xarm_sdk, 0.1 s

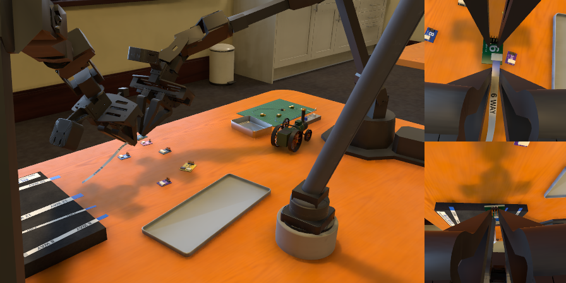R 367 15 857, -2 67 -74, -100 -2 1, 7. L 363 54 843, -6 -50 -87, -100 -1 7, 6. Camera -223 553 1182, 55 -72 -41, -79 -61 1
right.set_servo_cartesian([367.2, 14.5, 856.5, 179.4, 41.9, -89.5])
right.set_gripper_position(89)
left.set_servo_cartesian([362.9, 53.9, 842.8, 175.1, -29.8, -86.8])
left.set_gripper_position(79)

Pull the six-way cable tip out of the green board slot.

right.set_servo_cartesian([367.2, 14.6, 856.5, 179.3, 41.9, -89.5])
right.set_gripper_position(31)
left.set_servo_cartesian([362.9, 53.9, 842.8, 175.1, -29.9, -86.9])
left.set_gripper_position(17)
